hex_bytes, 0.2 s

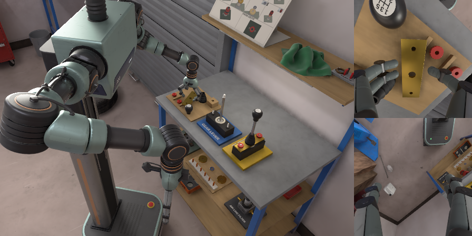R -3 772 495, 0 100 0, 20 0 98, 126, tips 0 -75 146, 12 74 147, -12 74 147. L 91 1110 1385, -5 100 -6, -91 -2 42, 55, tips 0 37 134, 12 -35 135, -12 -35 135. Base. Camera 1152, 1 68 74, 100 -2 0

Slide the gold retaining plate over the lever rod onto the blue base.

8008008008008008000008008008008008008008008008007F17F18BF8237FB7FF90F800800800800800800800800800800800800
